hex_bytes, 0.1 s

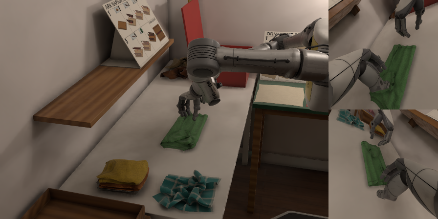R 184 798 1693, -3 100 -2, -84 -4 -54, 35, tips 14 25 134, 25 77 136, 7 76 136, -11 77 131. L 90 777 1487, -1 100 0, 55 0 -84, 36, tips 14 -24 134, 25 -77 135, 6 -77 135, -11 -77 132. Base. Camera 888, -2 45 89, 100 4 0

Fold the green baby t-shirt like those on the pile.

7EB80E811800800800A878008008008008008008008008008008008007F17EB811800800800A6D8008008008008008008008008008008008008AD80B800
